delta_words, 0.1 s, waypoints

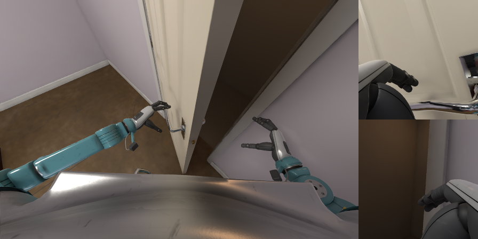R 286 437 208, -48 62 62, 43 -45 78, 96, tips 15 -12 123, 21 106 124, 4 106 125. L -70 459 288, 66 71 24, -31 56 -77, 96, tips 15 12 123, 21 -106 124, 4 -106 125. Camera 1483, 0 85 53, 100 0 0

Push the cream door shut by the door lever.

R right 0 L right 10 down 23 away 5 tipaway 0
